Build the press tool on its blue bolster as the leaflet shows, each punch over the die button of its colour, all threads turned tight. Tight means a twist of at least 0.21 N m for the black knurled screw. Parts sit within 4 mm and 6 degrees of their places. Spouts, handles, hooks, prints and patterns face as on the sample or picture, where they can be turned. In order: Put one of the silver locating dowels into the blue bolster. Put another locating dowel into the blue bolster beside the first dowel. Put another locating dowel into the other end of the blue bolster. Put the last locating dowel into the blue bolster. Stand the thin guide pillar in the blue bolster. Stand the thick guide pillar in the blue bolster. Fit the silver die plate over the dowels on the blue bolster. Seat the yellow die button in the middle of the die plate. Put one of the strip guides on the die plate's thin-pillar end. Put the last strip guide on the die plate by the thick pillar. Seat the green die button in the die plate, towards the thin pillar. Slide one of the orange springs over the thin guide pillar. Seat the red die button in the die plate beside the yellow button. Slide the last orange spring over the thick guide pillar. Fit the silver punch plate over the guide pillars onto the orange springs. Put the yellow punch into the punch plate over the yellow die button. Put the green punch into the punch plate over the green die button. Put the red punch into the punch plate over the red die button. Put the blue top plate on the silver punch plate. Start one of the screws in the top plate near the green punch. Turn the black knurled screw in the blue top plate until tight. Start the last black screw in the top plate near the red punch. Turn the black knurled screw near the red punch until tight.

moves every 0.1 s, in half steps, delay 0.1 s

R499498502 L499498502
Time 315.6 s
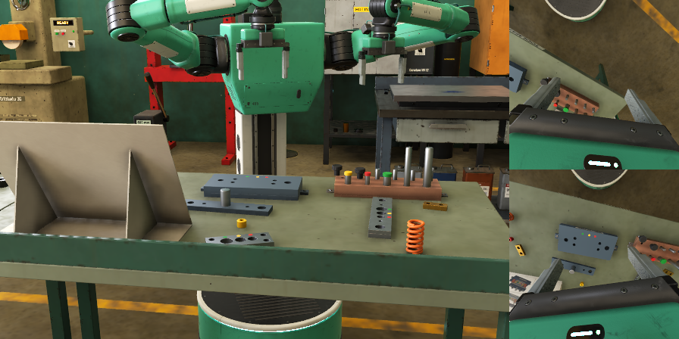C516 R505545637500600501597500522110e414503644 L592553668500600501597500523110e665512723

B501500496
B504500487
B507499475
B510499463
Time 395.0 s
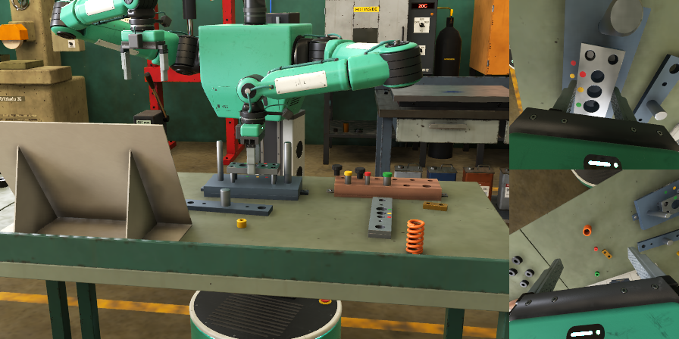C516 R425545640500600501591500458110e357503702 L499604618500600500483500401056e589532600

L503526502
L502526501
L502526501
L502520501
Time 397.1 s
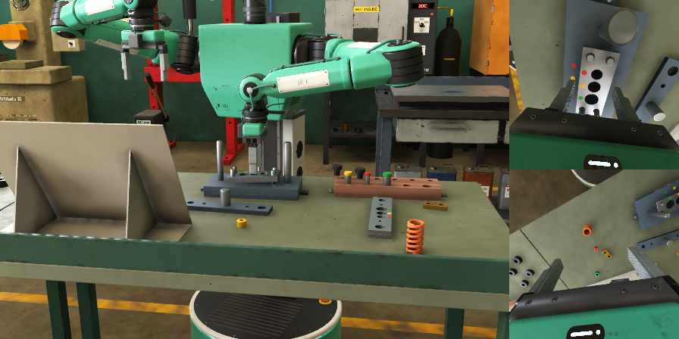C516 R425545640500600501591500458110e357503702 L501603618500600500483500401063e591531601

L530502498500500500460
L516500500500500500469
L504500501
L500508500
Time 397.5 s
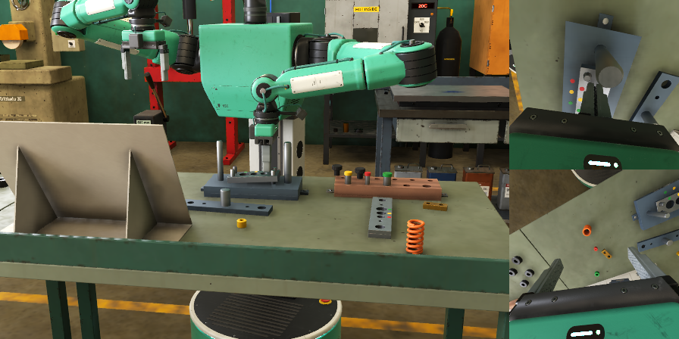C516 R425545640500600501591500458110e357503702 L508603617500600500483500401000e598532604

L500516500
L500520503
L500526503e492506497
L500532503
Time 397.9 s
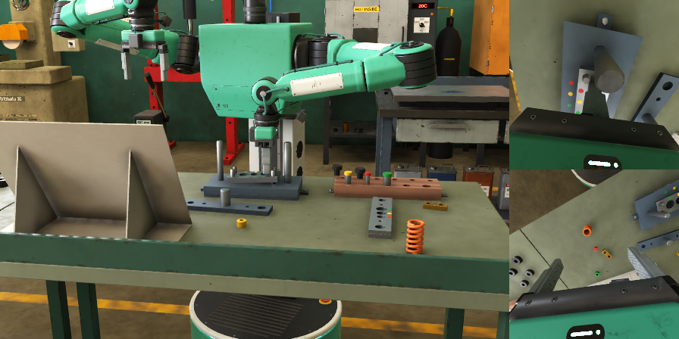C516 R425545640500600501591500458110e357503702 L507606617500600500483500401000e598533604

L499530502
hold
hold
hold
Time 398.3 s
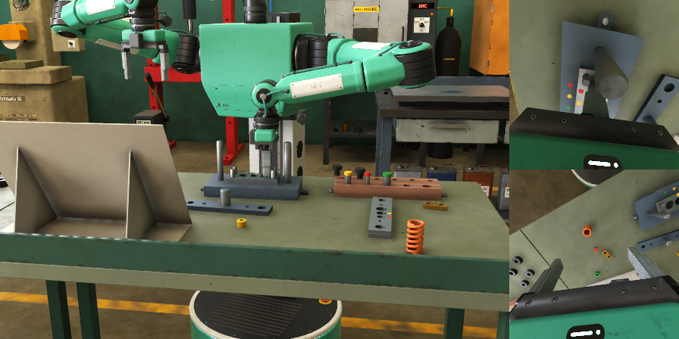C516 R425545641500600500591500458110e357503702 L508607617500600499483499401000e598533604

hold
L500518503
L499502502
L498476499
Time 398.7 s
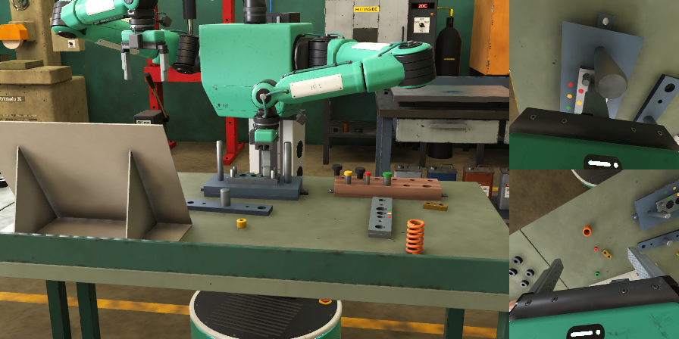C516 R425545640500600501591500458110e357503702 L508607617501600500483500401000e598533604

L496450492
L493450474
L487472452500500500538
L481492424e479492491
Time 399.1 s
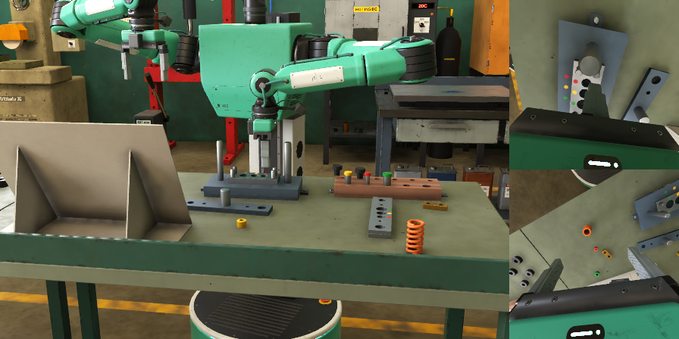C516 R425545640500600501591500458110e357503702 L506599612500600500483500401000e598530604

L476504405e471494488
L475510399
L475514402
L475518402
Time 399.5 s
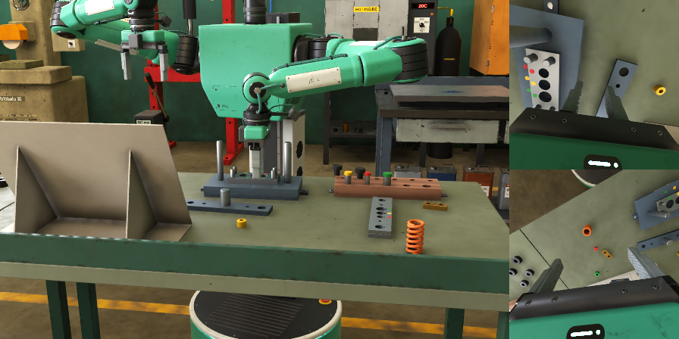C516 R425545640500600501591500458110e357503702 L501600591501600501483501401038e593529602

L475518399
L475518399e450512483
L475518402e444506484
L480518416
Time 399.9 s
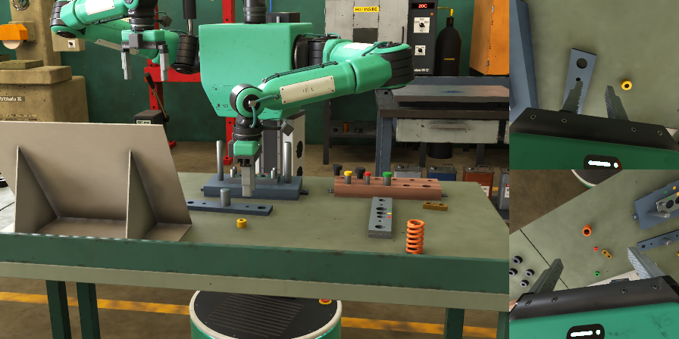C516 R425545640500600501591500458110e357503702 L495605568500600501483501401038e583532599

L483516434
L489518459
L495520483
L500512497
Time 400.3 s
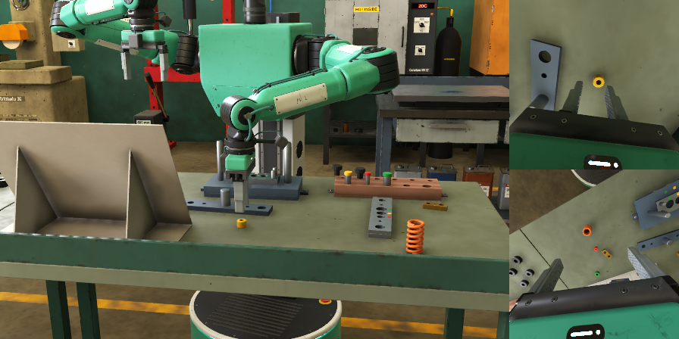C516 R425545640500600501591500458110e357503702 L492609555501600501483501401038e574535596

hold
hold
L500514497
L499528492
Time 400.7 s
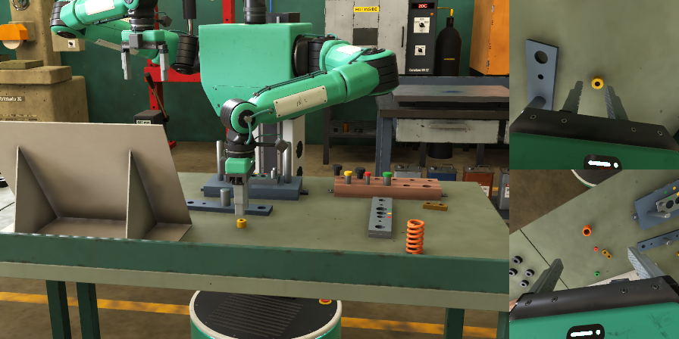C516 R425545640500600501591500458110e357503702 L492611555500600500483500401038e574535596

L499532494
L501528498499502502500
L502516501
hold
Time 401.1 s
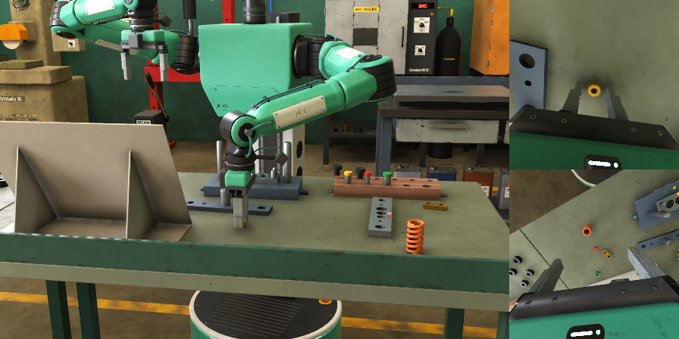C516 R425545640500600501591500458110e357503702 L492618553500600500482500402038e572539596

L500498503
L500498503500500500462
hold
hold
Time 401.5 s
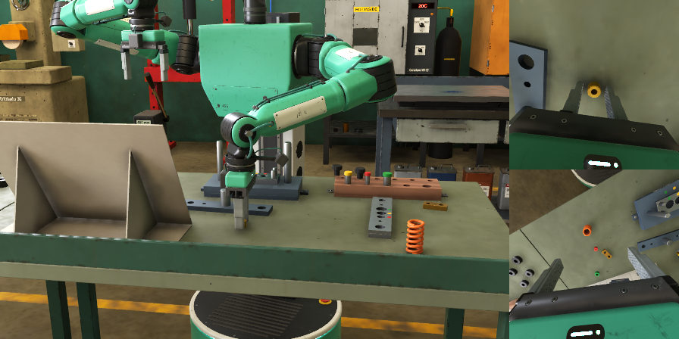C516 R425545640500600501591500458110e357503702 L492618553500600500482500402026e572539596

hold
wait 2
L499484504
L500470510
L505464529e510478500
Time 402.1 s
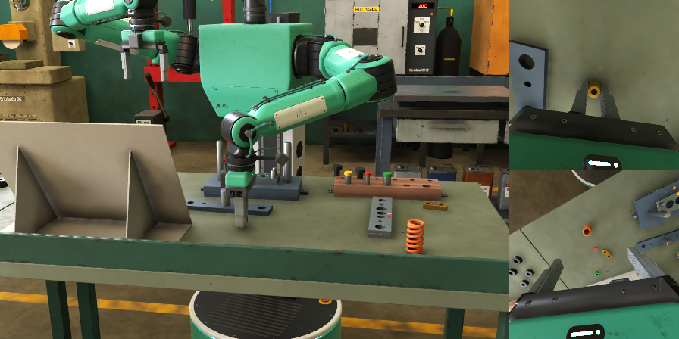C516 R425545640500600501591500458110e357503702 L492617554500600500482500402021e573539596

L506464553
L510468581
L512474601
L513478610e535488510
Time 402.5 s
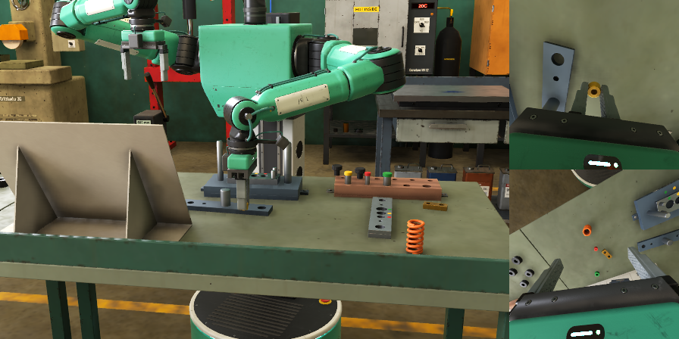C516 R425545640500600501591500458110e357503702 L493609565500600499482499402021e579534598

L512480611e531486509
Re501498498 L511480613e524488509
L512480614e522492507
Re501508496 L514480612e515494507
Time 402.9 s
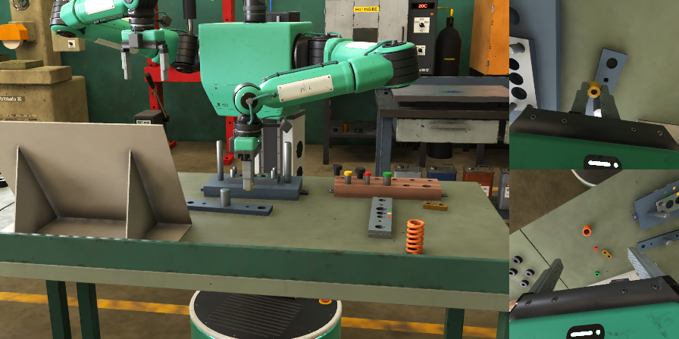C516 R425545640500600501591500458110e357502702 L496605589499600499482499402021e587531600

L512480608e508492503
L510486594e504496501
L509490576e493496499
L506502548e491502498
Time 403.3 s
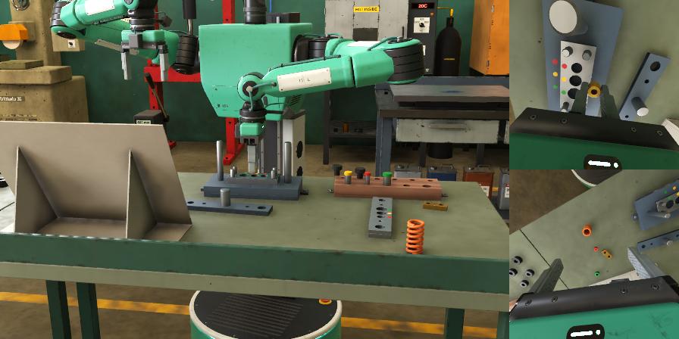C516 R425545640500600501591500458110e357503702 L499601611499600499482499402021e590530601

L503514522
L501512508
hold
L500498503
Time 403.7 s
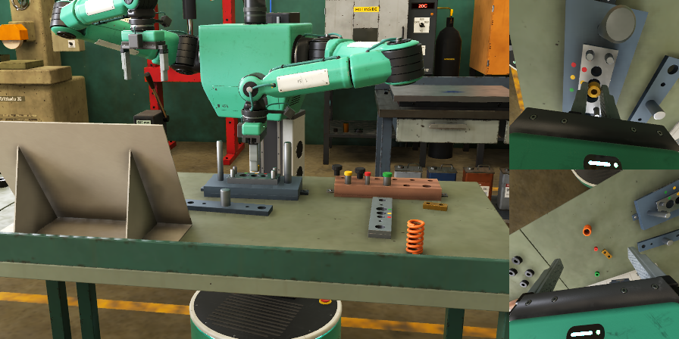C516 R425545640500600501591500458110e357503702 L500603618500600500482500402021e590530601

hold
L500500503
L499506502
L499512502500498500500
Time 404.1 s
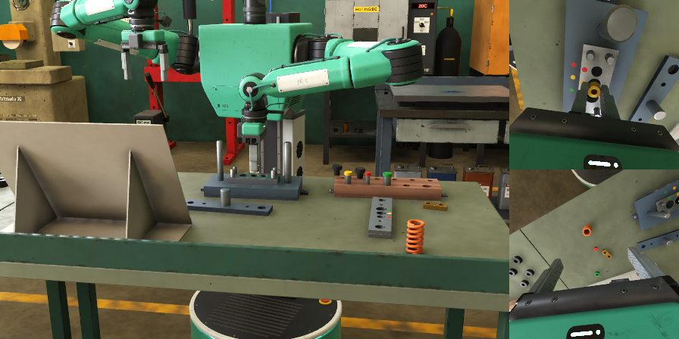C516 R425545640500600501591500458110e357503702 L500603618500600500482500402021e590530601

L499514502
L500512503
L500510503
L502508501
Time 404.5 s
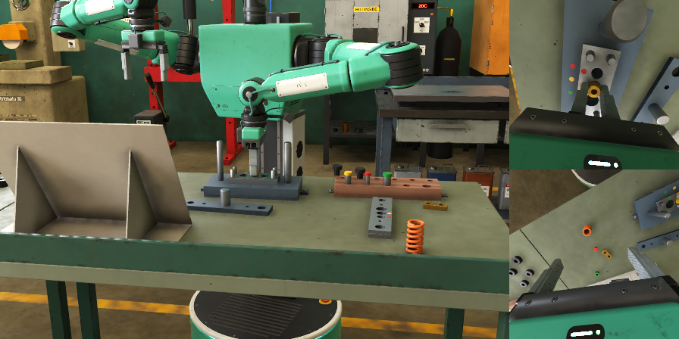C516 R425545640500600501591500458110e357503702 L499606618500600500483500401021e589532601

L502508501
hold
hold
L500502503
L500500503500500500510
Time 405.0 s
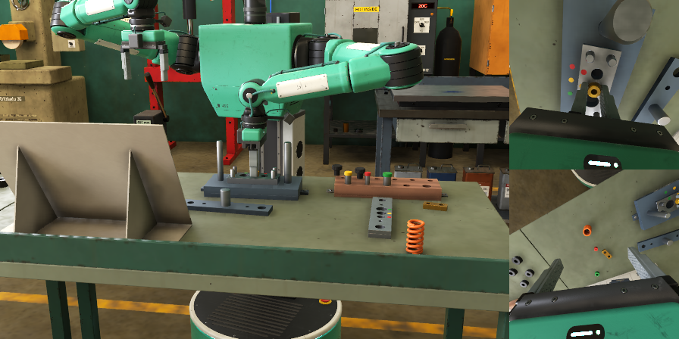C516 R425545640500600501591500458110e357503702 L499606618500600500483500401021e589532601

L500500503500500500509
hold
hold
L502496501
L502490501
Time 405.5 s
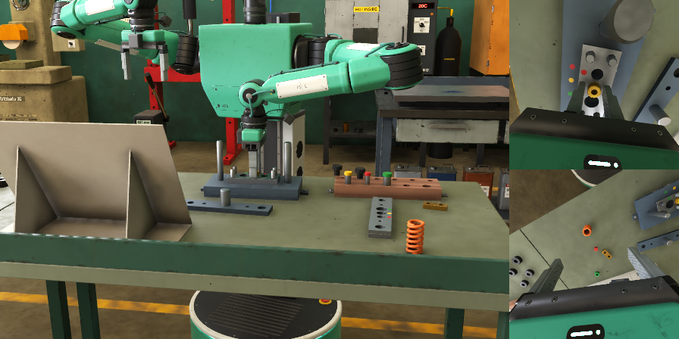C516 R425545640500600501591500458110e357503702 L499607618500600500483500401030e589533601

L500482503
L499480502498500499500
L499482502
L500488503
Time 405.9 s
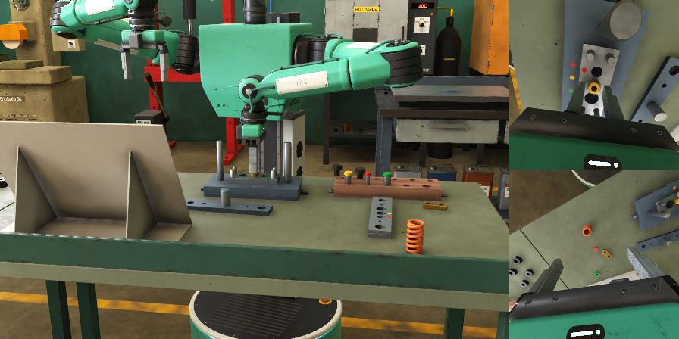C516 R425545640500600501591500458110e357503702 L499603618500600500483500401030e589531601

hold
hold
L502498501500500500471
hold
hold
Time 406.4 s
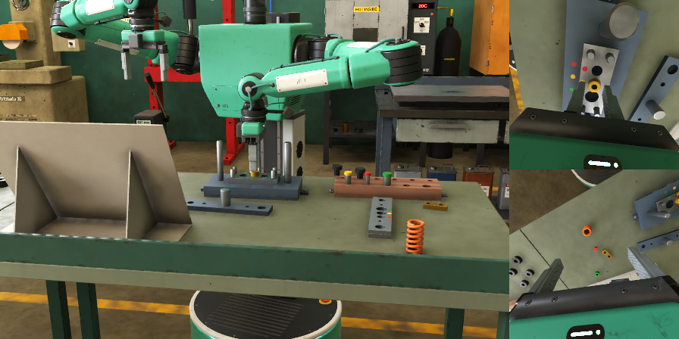C516 R425545640500600501591500458110e357503702 L499602618500600500483500401028e589531601

hold
L499500502
L499506502
L500514503
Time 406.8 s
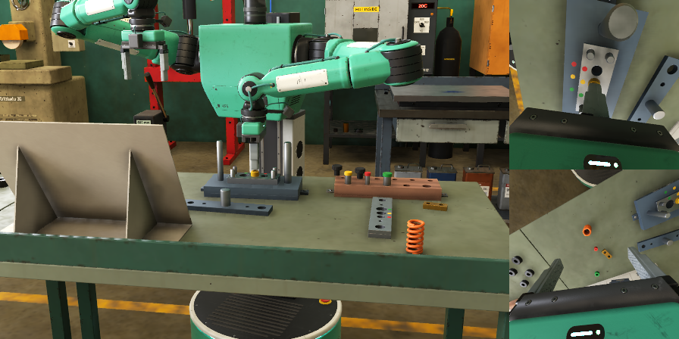C516 R425545640500600501591500458110e357503702 L499602618500600500483500401000e589531601

L502518501
L502522501
L502530501
L502536501
